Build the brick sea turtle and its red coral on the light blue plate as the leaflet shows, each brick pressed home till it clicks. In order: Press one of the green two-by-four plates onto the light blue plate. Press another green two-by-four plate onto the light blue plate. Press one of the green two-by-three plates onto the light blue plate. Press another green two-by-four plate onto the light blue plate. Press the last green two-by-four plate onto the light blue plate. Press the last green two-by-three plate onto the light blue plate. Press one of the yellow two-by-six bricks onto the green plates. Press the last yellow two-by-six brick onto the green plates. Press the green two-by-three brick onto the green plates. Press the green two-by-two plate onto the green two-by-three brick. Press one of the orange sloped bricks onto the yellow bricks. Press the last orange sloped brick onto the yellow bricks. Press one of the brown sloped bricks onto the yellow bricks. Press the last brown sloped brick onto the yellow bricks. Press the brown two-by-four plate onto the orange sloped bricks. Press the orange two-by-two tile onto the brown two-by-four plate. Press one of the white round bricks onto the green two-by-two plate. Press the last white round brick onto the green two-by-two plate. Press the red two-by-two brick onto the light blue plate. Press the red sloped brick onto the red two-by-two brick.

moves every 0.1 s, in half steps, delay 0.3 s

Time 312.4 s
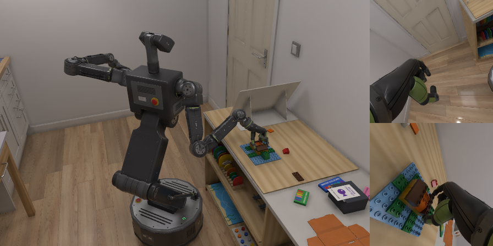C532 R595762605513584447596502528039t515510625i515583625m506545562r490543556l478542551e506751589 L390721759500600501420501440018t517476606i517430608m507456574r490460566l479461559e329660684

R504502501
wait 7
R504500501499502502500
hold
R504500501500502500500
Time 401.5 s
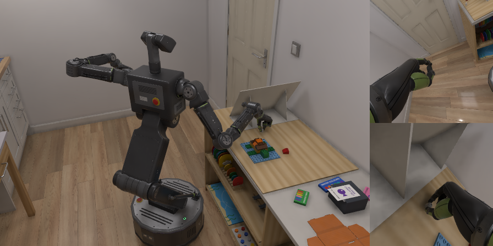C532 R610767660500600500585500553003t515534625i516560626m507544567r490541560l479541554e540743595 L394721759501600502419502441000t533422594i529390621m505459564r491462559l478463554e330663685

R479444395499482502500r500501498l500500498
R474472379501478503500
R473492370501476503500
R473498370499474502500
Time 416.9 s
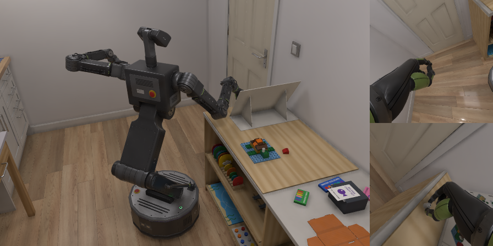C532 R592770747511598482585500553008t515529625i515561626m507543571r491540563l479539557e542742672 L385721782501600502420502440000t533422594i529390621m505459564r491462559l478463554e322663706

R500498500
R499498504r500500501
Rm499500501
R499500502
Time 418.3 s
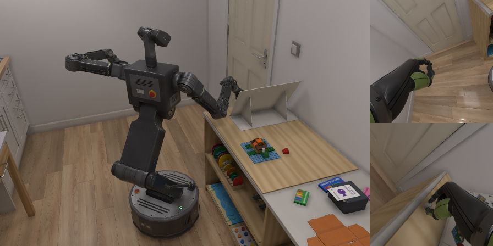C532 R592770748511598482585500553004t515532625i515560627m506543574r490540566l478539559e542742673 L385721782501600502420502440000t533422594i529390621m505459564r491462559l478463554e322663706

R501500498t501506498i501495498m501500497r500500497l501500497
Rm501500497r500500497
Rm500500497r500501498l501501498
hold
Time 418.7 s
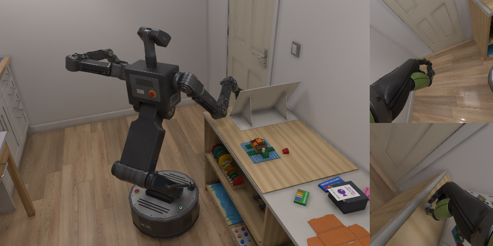C532 R592770748511598482585500553004t515532625i516558626m506544571r490540563l478539557e542742673 L385721782501600502420502440000t533422594i529390621m505459564r491462559l478463554e322663706

R500478494503498499500t501510497i501491497m500500498r500501498l500501499
R497440484505496498500t502514496i502487496m500500497r500501498l500500498
R493410466511490498500i502487495r500500497l500500498
R487400440518480496500t501514496m500500497r500501497l500501498
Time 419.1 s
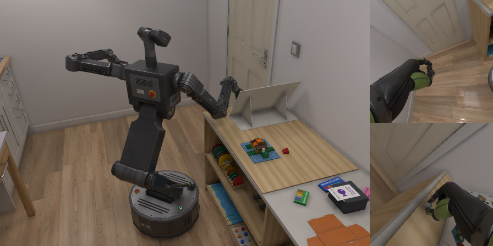C532 R592769747512598483584499554004t515532625i516559626m506544568r490541561l479540555e542742672 L385721782501600502420501440000t533422594i529390621m505459564r491462559l478463554e322663706

R484396425523474493500i502486495m500500497l500501498
R487392421528470493500
R493390421530468491500i502487496m500501498r499501498l500501498
R495390424530468491500
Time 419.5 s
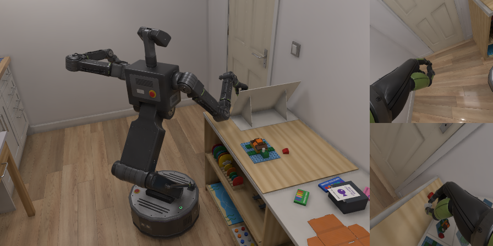C532 R589748737517599497577489563003t515533624i516558625m506544565r490542558l478541553e546742659 L385721782501600502420502440000t533422594i529390621m505459564r491462559l478463554e323663706

R496392425528468493500
R496394425528468493500
R497394423529468495500
R495396422529470495500
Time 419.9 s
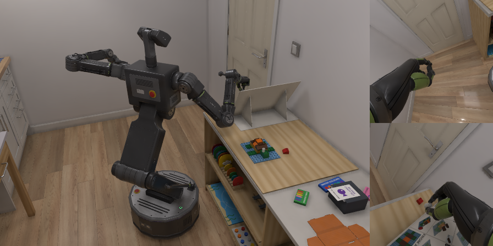C532 R588725722521595523559469575004t515533624i516559626m507545563r490543556l478542551e548740640 L385721782501600502420502440000t533422594i529390621m505459564r491462559l478463554e322663706

R487404415528474499500
R475418407523482506500
R463438400516494514500e494502492
R450464394509506522500e488506485
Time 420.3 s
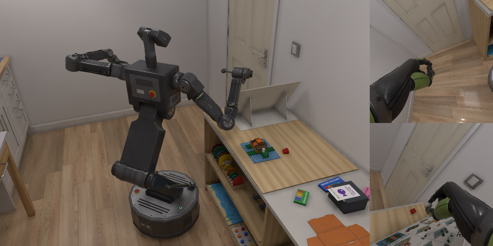C532 R585703705517587546540451577004t515533624i516559626m507545563r490543556l478542551e548738632 L385721782501600502420502440000t533422594i529390621m505459564r491462559l478463554e322663706

R444494392504518531500e468504445
R444518392498528537500e443500402
R453534391494532542500e420494383
R470548390491534545500e401486381
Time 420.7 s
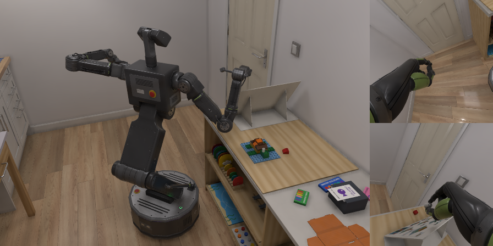C532 R575695683508584554549450571004t515533624i516559626m507545563r490543556l478542551e544739626 L385721782501600502420502440000t533422594i529390621m505459564r491462559l478463554e322663706

R494556390490536547500e390474384
R517560390489536545500e397464401
R533560391488536542500e427468437
R544560392488536540500
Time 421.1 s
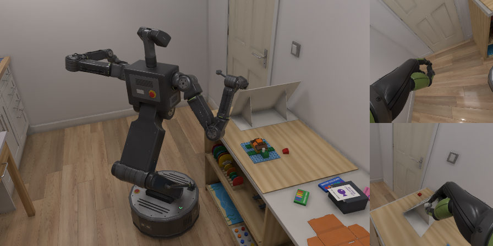C532 R567705660493587549578474557004t515533624i516559626m507545563r490543556l478542551e524736602 L385721781501600502420502440000t533422594i529390621m505459564r491462559l478463554e322663706

R552558397486540542500
R560556400481546542500
R567548415476552540500t502513496
R575538437470558538500
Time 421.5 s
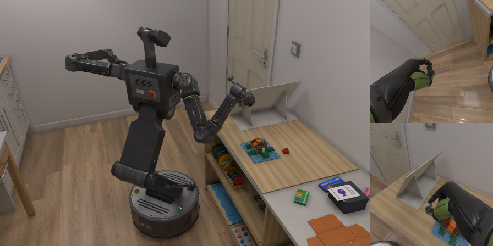C532 R575717637479587546594504535004t515533624i516559626m507545563r490543556l478542551e513730591 L385721782501600502420502440000t533422594i529390621m505459564r491462559l478463554e322663707

R581526454467562535500
R586516464466566531500e577440499
R585516451464566526500e574444507
R570522425461560520500
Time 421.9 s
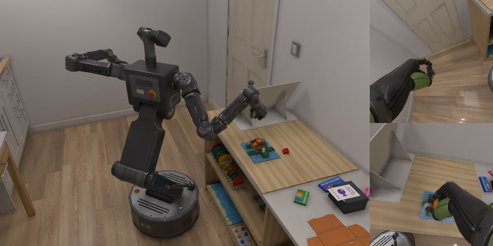C532 R590725621471587539593535492004t515533624i516559626m507545563r490543556l478542551e521718586 L385720781501600502420502440000t533422594i529390621m505459564r491462559l478463554e322663707

R531542422454548510500
R483574445442534495500e470514490
R462592468438518485500e448538491
R475594481441506482500e456544500
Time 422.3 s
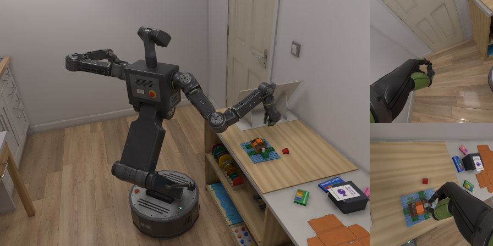C532 R603732607472592526573538444004t515533624i516559626m507545563r490543556l478542551e532708586 L385720782500600502420502440000t533422594i529390621m505459564r491462559l478463554e323663707

R500572487458502488500e480536508
R518546491479500495500e500532517
R523522495e507522515
Re504512508
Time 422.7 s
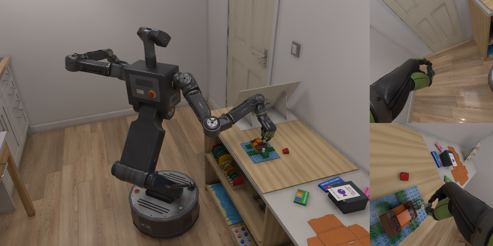C532 R599751599483598490570505429004t515533624i516559626m507545563r490543556l478542551e524716586 L385721782501600502420502440000t533422594i529390621m505459564r491462559l478463554e322663707

hold
hold
hold
hold
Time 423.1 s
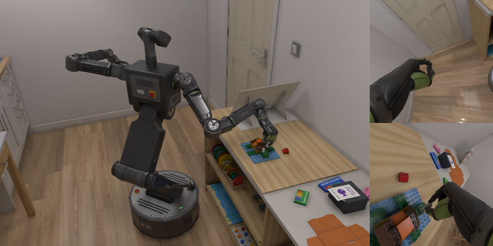C532 R602754598483598487570503429004t515533624i516559626m507545563r490543556l478542551e525719588 L385720781500600502420502440000t533422594i529390621m505459564r491462559l478463554e322664707

hold
R501498504
hold
R501498504
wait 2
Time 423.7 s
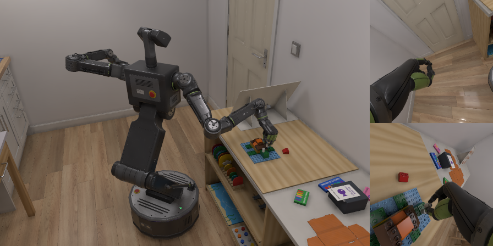C532 R602753599483598487570503429004t515533624i516559626m507545563r490543556l478542551e525719588 L385720781501600502420502440000t533422594i529390621m505459564r491462559l478463554e323664707

R499518504497500497500
R499534504495502496500
R497532503
R496520501498500499500
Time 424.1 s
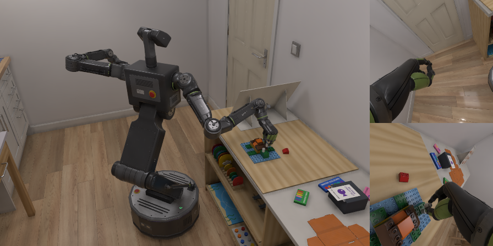C532 R602755599484598487570502429004t515533624i516559626m507545563r490543556l478542551e525719588 L385720781501600502420502440000t533422594i529390621m505459564r491462559l478463554e323664707

R496512501
R497508501
hold
hold
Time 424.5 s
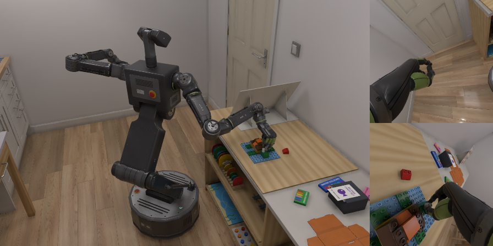C532 R601760599485598485570500428004t515533624i516559626m507545563r490543556l478542551e523721589 L385720781501600502420502440000t533422594i529390621m505459564r491462559l478463554e323664707

hold
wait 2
R501502498
R501500498
R499500497
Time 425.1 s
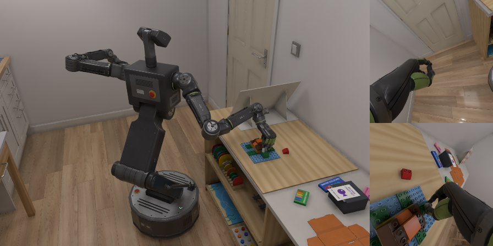C532 R601760599485598485570499428004t515533624i516559626m507545563r490543556l478542551e523721589 L385721782501600502420502440000t533422594i529390621m505459564r491462559l478463554e322664707

hold
hold
hold
hold
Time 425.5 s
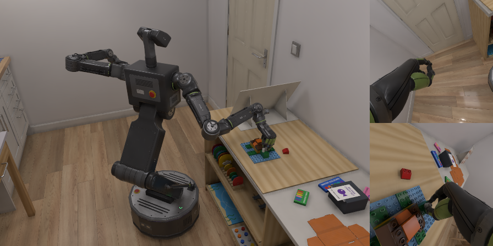C532 R601760598485598485570500428004t515533624i516559626m507545563r490543556l478542551e522721588 L385721782501600502420502440000t533422594i529390621m505459564r491462559l478463554e322664707

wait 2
R502502501t503520493i504480492
R502506501t503523491i504477490
R501508503i504476490
R501508503
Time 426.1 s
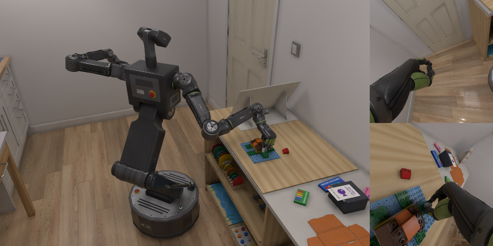C532 R601760598485598485570500428004t515533624i516559626m507545563r490543556l478542551e523721588 L385720782501600502420502440000t533422594i529390621m505459564r491462559l478463554e322664707

R500508500t505522491i502476489
R500506500
R500508500
R500510500
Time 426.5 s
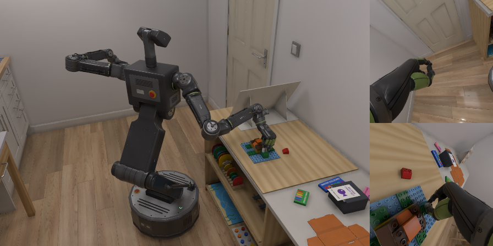C532 R601761599485598485570499428003t514534624i516558626m507545563r490543556l478542551e523722589 L385721782501600502420502440000t533422594i529390621m505459564r491462559l478463554e322664707

Ri504477490
R500510500
hold
hold
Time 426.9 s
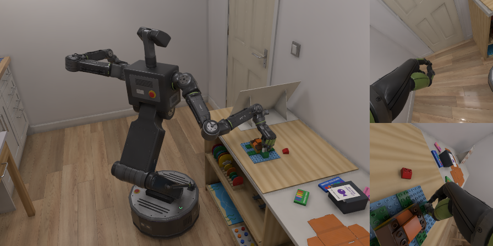C532 R601762598486598485570499428003t515533624i516558626m507545563r490543556l478542551e522722589 L385721782501600502420502440000t533422594i529390621m505459564r491462559l478463554e323664707

hold
R501504503t502512497i500488496
R501500503t500499500i499500500
R502498501t500498500i500502500
R500492500t500496500i501504500
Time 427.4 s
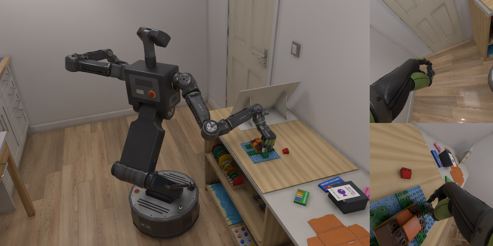C532 R601761598486598485570499428003t516534624i519558626m506545563r490543556l478542551e522722589 L385721782501600502420502440000t533422594i529390621m505459564r491462559l478463554e322664707

R497460497500502500500t500494500i500508500m500499503r500499502l500499501
R491428489500504500500t499494500i498507499m500499507r501497503l501497503
R473420463500512500500t499497500i497504499m500498507r500498506l501498506e485478482
R452434437500520500500t499500500m500499507r500499504l501499504e465482477
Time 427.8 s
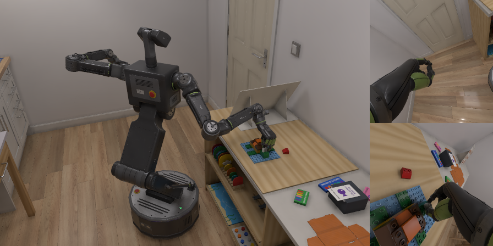C532 R601760598485598485570500428008t516530624i519561626m506545563r490543556l478542551e523721588 L385720782500600502420502440000t533422594i529390621m505459564r491462559l478463554e322664707

R438460417500526500500i498500500m500500505r500500503l500500503e450494480
R432482409500530500500m500500502r500500502l500500502e438502483
R433494407497530501500t500501500m500501502r500500502e438500485
R437498413497526501500r500500502l500500502e444512496
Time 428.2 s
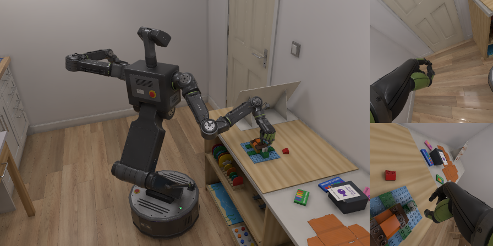C532 R593745588484598487562500421014t515526624i516567625m507543571r490540561l479540556e516718584 L385720782501600502420502440000t533422594i529390621m505459564r491462559l478463554e322663707

R451510434499520502500r500500502e458526506
R468520459500512500500r500500502e469526510
R486516480r500500502l501500501
hold
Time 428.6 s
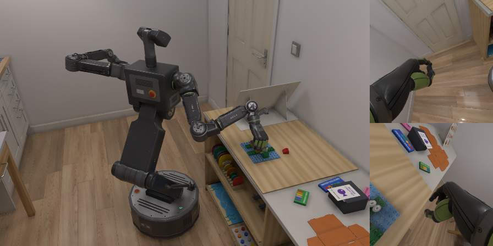C532 R579744569481598491544500410013t515527624i515567625m507544574r490540564l478540558e505721583 L385720781501600502420502440000t533422594i529390621m505459564r491462559l478463554e323663707

hold
Rl500499501
B501501500
B505506500
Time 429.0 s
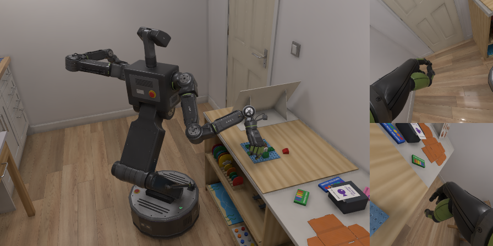C532 R576747565481598491541500409013t515527624i515567625m507544574r490540566l479540559e502723584 L385721782501600502420502440000t533422594i529390621m505459564r491462559l478463554e322663707

B514515500
B525525499
R498490512498502499500 B534534499
B539540499
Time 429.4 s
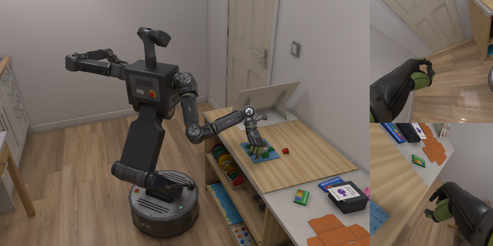C532 R575748567481598492541500409013t515527624i515567625m507544574r490540566l478539560e501722588 L384720784500600503420502440000t533422594i529390621m505459564r491462559l478463554e321663711

R498496506 B542543499
B542543499
B539539500
B532533500
